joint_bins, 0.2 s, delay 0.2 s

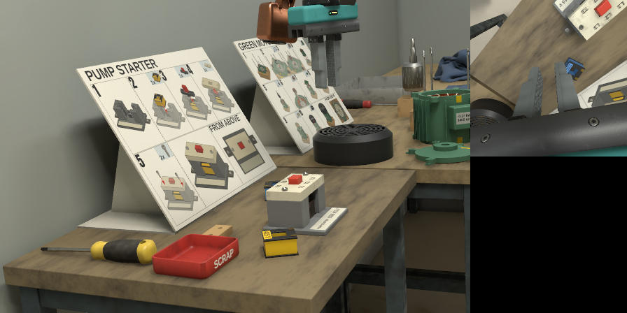R joints 9 0 99 0 81 35, 651 -98 970, -1 0 -100, 70 72 0, 16. Camera 544 1021 1090, 23 -95 -21, -97 -22 -9

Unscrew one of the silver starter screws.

120 131 129 129 124 211 37
